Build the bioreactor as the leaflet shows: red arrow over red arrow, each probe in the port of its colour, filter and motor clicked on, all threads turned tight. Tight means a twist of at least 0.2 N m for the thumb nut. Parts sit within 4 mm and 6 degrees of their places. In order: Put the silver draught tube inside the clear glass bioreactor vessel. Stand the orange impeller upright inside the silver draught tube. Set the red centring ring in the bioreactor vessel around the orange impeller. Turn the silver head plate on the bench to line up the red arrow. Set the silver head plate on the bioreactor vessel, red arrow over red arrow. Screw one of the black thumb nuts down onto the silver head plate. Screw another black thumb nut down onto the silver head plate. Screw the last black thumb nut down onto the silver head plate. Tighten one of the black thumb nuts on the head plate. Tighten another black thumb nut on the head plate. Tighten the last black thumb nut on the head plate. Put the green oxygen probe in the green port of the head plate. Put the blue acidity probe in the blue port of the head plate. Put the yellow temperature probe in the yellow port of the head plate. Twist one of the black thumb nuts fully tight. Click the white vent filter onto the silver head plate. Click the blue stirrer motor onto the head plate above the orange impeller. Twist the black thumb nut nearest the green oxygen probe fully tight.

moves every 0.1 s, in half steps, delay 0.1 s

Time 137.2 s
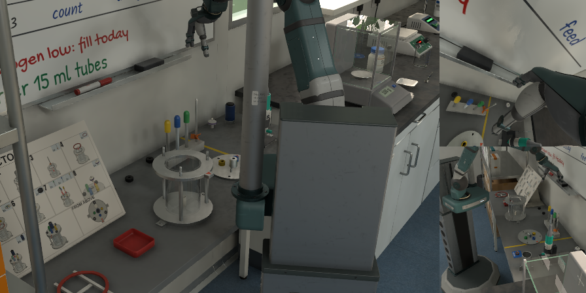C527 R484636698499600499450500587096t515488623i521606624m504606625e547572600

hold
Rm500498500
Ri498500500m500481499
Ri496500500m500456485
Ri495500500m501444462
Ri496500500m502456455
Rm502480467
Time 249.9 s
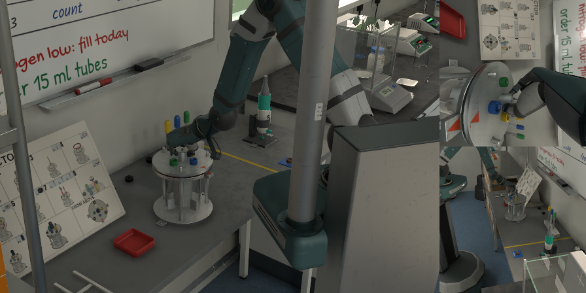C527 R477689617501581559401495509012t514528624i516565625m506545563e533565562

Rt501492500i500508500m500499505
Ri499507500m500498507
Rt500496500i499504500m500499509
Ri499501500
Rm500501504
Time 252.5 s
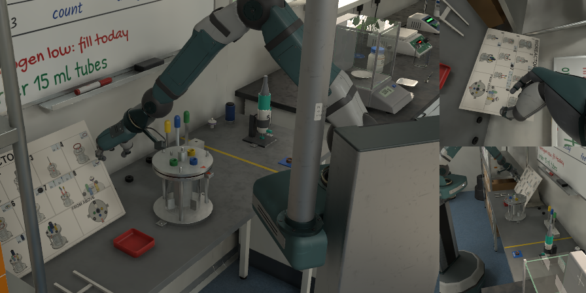C527 R433677588488581557405507471024t515520624i516574625m506543574e522566547

hold
R500500498500500500500 B500500499
B500500491
B500500475
R503500504 B500500456
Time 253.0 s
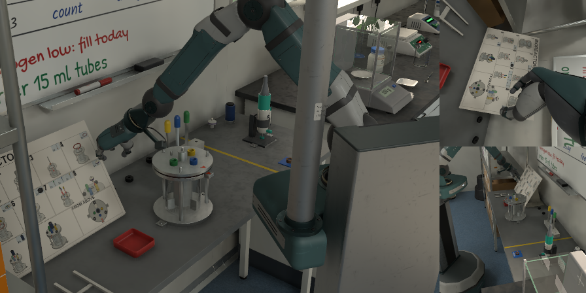C527 R434677590489581557404506472024t515520624i516574625m506543574e522566547

B500500441
B500500433
R500500502 B500500430
B500500434
B500500443
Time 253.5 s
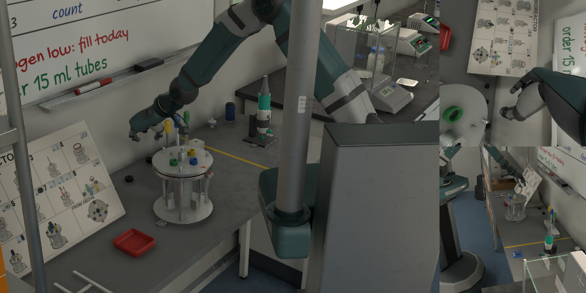C527 R452677616500581558401507491024t515520624i516574625m506543574e530567558

B500500457
R500498498 B500500475
R499498496 B503500489
R497500496 B512500491
B527500481
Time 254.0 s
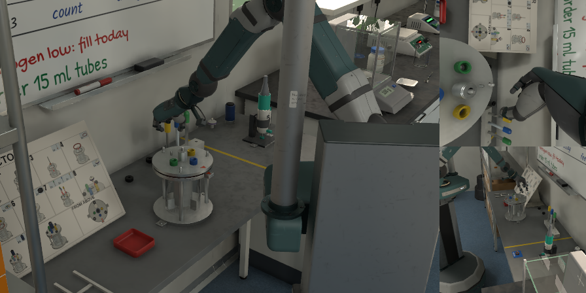C527 R467677633508581558400506504024t515520624i516574625m506543574e537566564

R502502508 B542499469
B553498459
B560497454
R502500500 B563497453
B561498456
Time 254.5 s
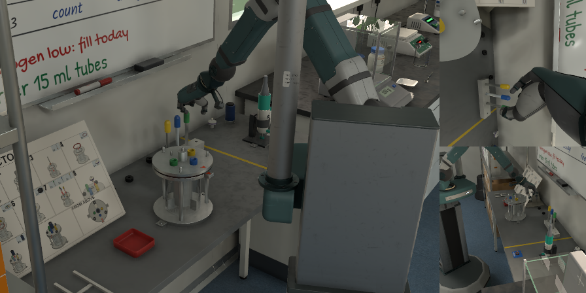C527 R486677671515581556402507517024t515520624i516574625m506543574e545567589

B554498461
B544499467
B530499477
R499498494 B515500489
R497498495
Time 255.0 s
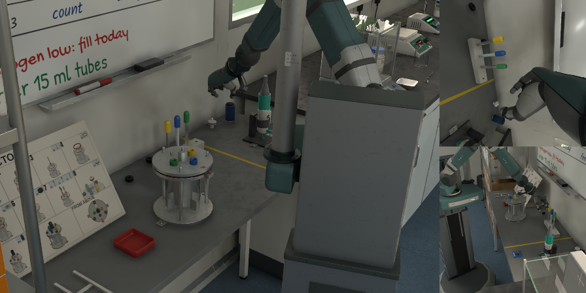C527 R507678704521582554404506528024t515520624i516574625m506543574e558567618

hold
hold
hold
hold
hold
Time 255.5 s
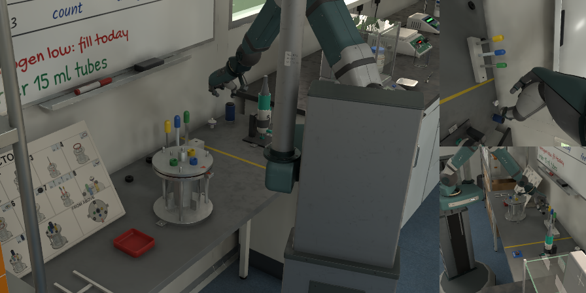C527 R507677703521582554404506528024t515520624i516574625m506543574e558567619

R480498494500498500500
R460498492498494500500
R434510485498488498500
R416524478498486498500
R404534476500482498500
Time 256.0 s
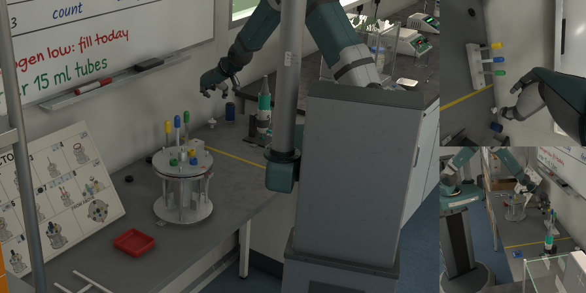C527 R497679701519582554403507523024t515520624i516574625m506543574e555568619

R398534480500482498500
R394532480501480496500
R393528483501480496500
R393524485504480497500
R393520485504482499500
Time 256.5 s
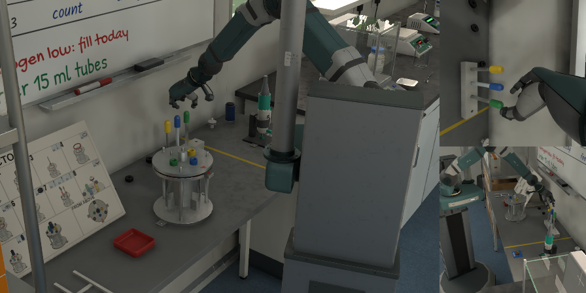C527 R471687697513581557401511507024t515520624i516574625m506543574e542580621

R394522480504482499500
R398530478504482499500
R413550472504486499500
R433570471500488500500
R462590473497492496500
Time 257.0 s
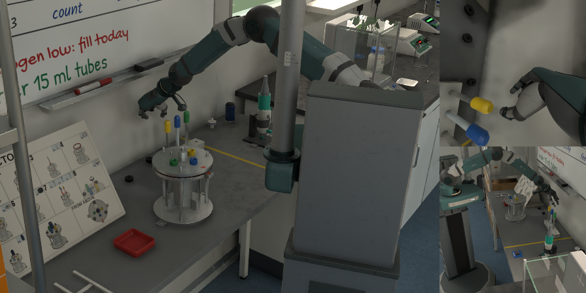C527 R447696692506580560401513493024t515520624i516574625m506543574e529595621

R486602478497496495500
R500606488497498495500
R504600497497500495500
R501582506
R496560509498502498500
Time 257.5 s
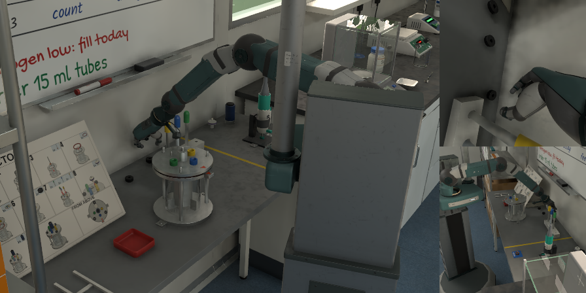C527 R444721689508581558402517490024t515520624i516574625m506543574e523615623

R495532505
R498512500500500500500
hold
hold
hold
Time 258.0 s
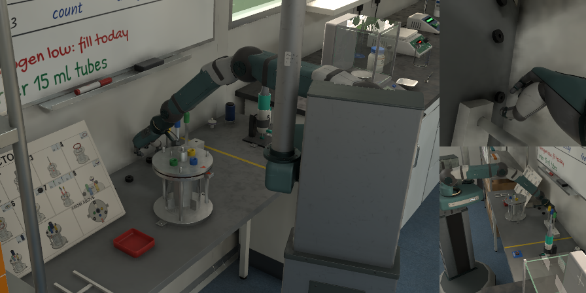C527 R443727690509582557402517490024t515520624i516574625m506543574e522624624

R500510500
R500524500
R500532500
R500530500
R500518500
hold
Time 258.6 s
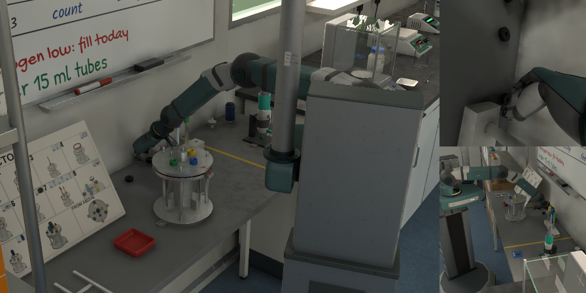C527 R443733691509582557402518490024t515520624i516574625m506543574e522629624

hold
Rt500505500i500496500
hold
Ri500496500
Rt500504500i500495500
Rt500504500
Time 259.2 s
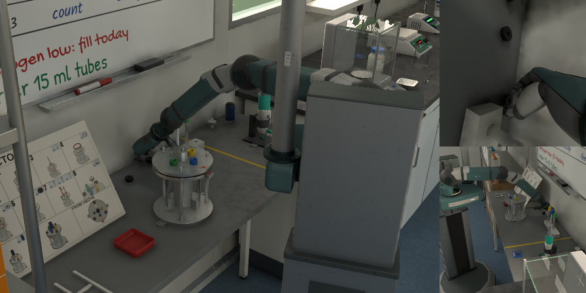C527 R443733690508582557402517490018t515524624i515570625m506543574e522630624

Ri500495500
Rt500504500i500495500
Rt499500500i500499500
Rt500507498i501492498m500500499
Rt501514496i502486496m500500497
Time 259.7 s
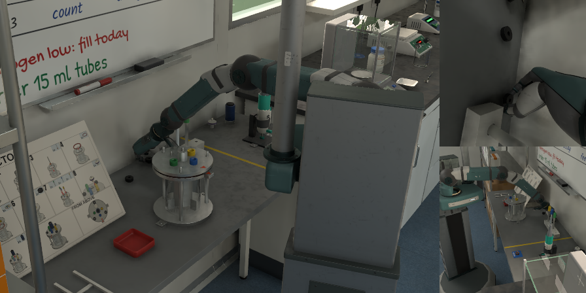C527 R443733690509582557402517490013t515527625i515566626m506543574e522630624

Rt501510497i502490497
R500500500t501508498i501491498m500500497
Rm500500497
Ri501492498m500500497
Rm500500497
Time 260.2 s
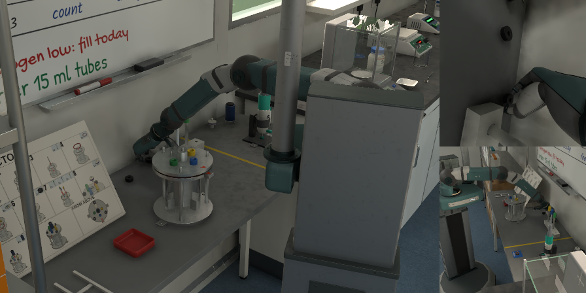C527 R443733690509582557402517490011t515528624i515565625m506543571e522630624

R500496500
R500478500m500500497
R500454500
R500424492
R500406480500498500500m500500497
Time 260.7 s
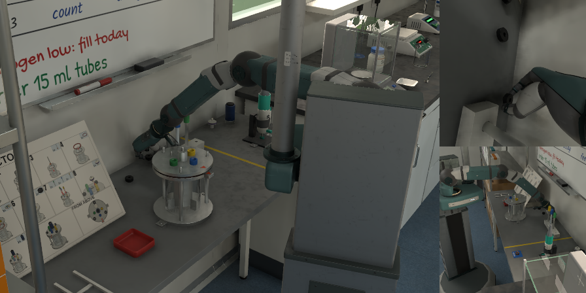C527 R443729690509582557402517490011t515528624i515565625m507544566e522626624

R498402458500494500500t501509498i501491497
R502412436500492498500t501511498i501489497m500501498
R506424419500490498500t501513497i502487496m500501499
R513432410500490500500t501515496i502485496
R518438405500490500500t502517495i503483495
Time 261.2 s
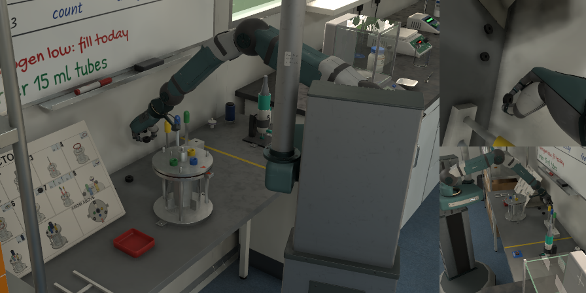C527 R443707678505581558403517485011t516529624i515565625m507544563e524601617

R522444404498488498500t502518494i503481494
R528448403500488498500
R531452402500488498500
R535456399500488500500
R537460399498488500500
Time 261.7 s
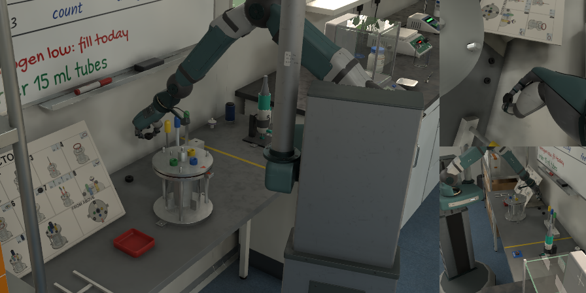C527 R448694656500581558405517475010t516529624i515565625m507544563e530579605

R543464398498486498500
R545466399500486498500
R548470401500486498500
R550474400500486498500
R551478400500484498500
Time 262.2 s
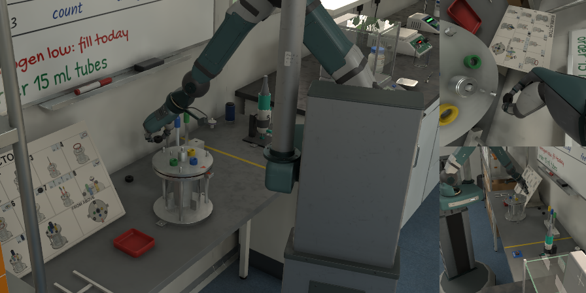C527 R459683629492581558409517463010t516530624i515565625m507544563e539564592

R555484399500484500500
R556494401500482500500
R555504407500484498500
R543520430498488498500
R527530454498492500500
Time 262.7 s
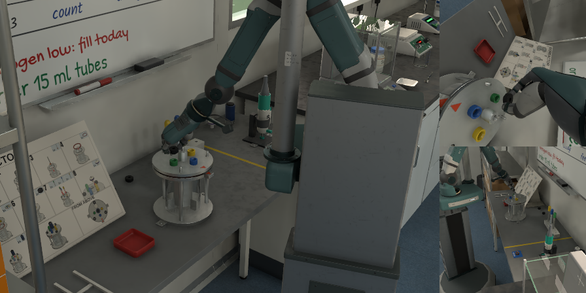C527 R473680604484581556415518450010t516530624i515565625m507544563e550556581

R512524477t500514496i502484495
R504510489500498498500t500508498i502489497m500501499
Rt500506499i502491498
hold
R498500500i501492498
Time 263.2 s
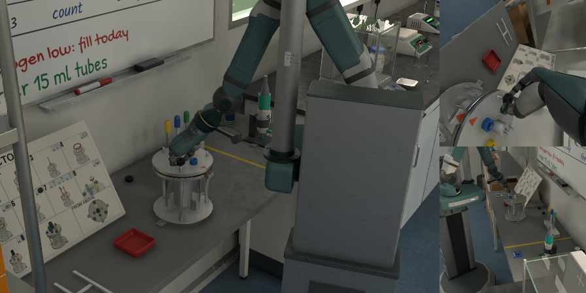C527 R477684598482582555417518447012t516528624i516565625m507545562e548556580

Rt500508498
R500500500500500502500
R502502500499502504500
R502506502497504505500
R502512502497506505500
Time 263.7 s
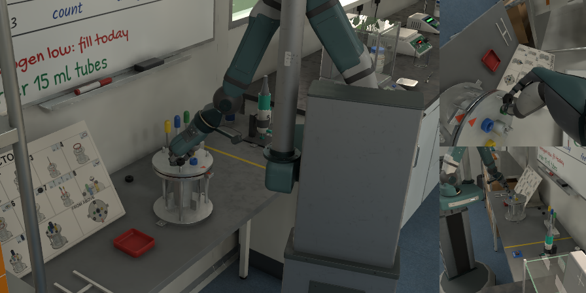C527 R476685598481582555417516447012t515528624i516565625m507545562e548556580

R500518500
R502522500
R500516500500500502500
hold
R500502500
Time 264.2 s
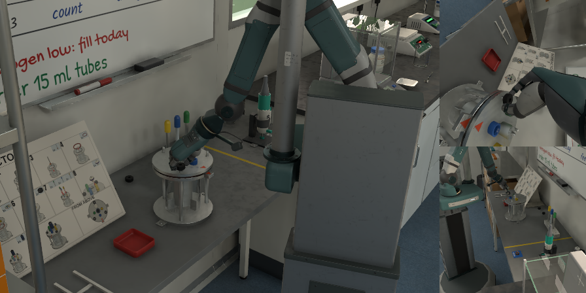C527 R477688598481582554415514449012t515528624i516565625m507545562e544559581

Rt501511497i501490497
Rt501509498i501492498
Rt500504499i500496499
Rt499500500i501500500
Rt500498500i500502500
Rt500497500i500504500
Rt500497500i500503500
hold
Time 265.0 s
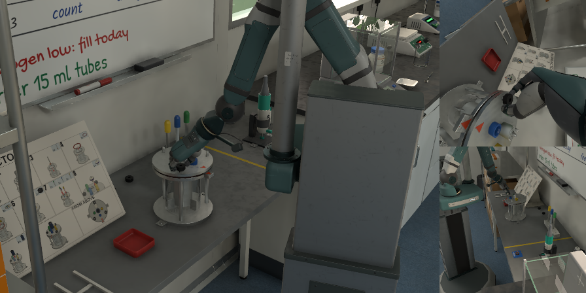C527 R477689598480582554415513449015t515526624i515567625m507545562e544559581

Rt500499500i500501500m500499504
Ri500501500m500499506
hold
Rm500500506
Rm500500506
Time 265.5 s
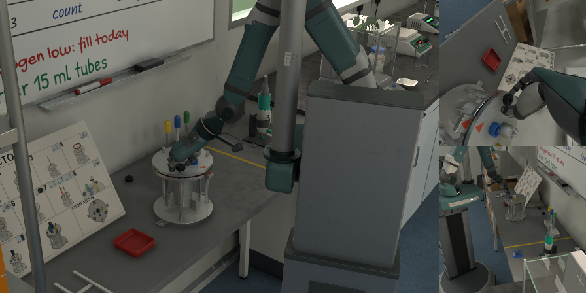C527 R477689598480582554415513449018t515524624i515570625m507544568e544559581

Rm500500502
Rm500500502
R500500500493510505500m500500502
R498498500478526514500
R496498503472534514500
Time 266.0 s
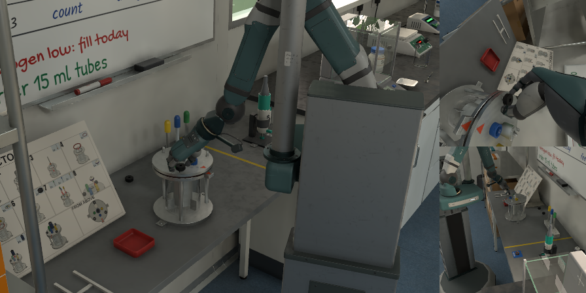C527 R477689598481583553414511451018t515524624i516570625m507544572e544559581

R496498503475528505500
R510498498484516499500
R533498489
R533500489
R509500502500500498500
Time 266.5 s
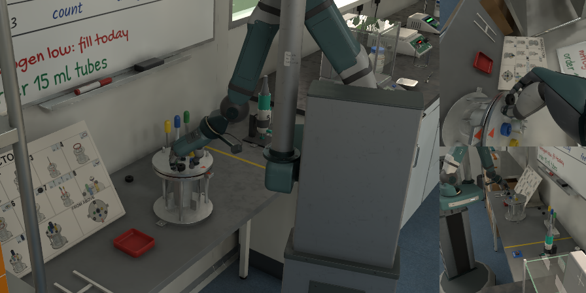C527 R480689597485590541405499468020t515524624i515573626m507544574e545558581

R489502516500504498500
R487502525500506498500i500495499
R494500532500506500500i499495499
R507500533500508500500i499494499
R492500520500504500500
